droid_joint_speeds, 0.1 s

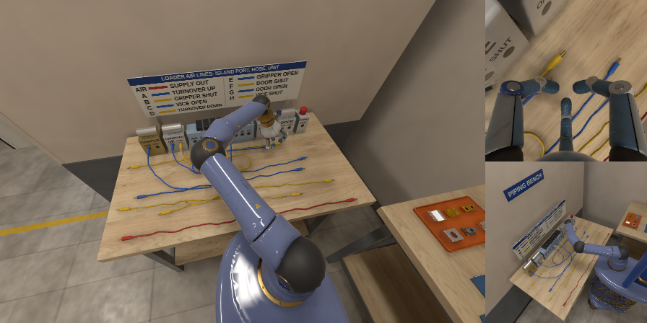R joints -35 77 -81 86 61 65 121, 593 -155 61, 2 -39 -92, -97 -24 8, 24, tips 0 -20 133, 17 10 132, -17 10 133. Torso joints 543. Base. Head -12 52. Camera 14 136 710, 60 -13 -79, -21 -98 0

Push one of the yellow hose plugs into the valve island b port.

[0.42, -0.10, 0.13, -0.26, 0.31, 0.32, 0.97, 0.83, 0.000, 0.000, 0.000, 0.000, 0.000, 0.000, 0.000, 0.000, 0.000, -0.003, 0.000, 0.000, 0.00, 0.00, 0.00]
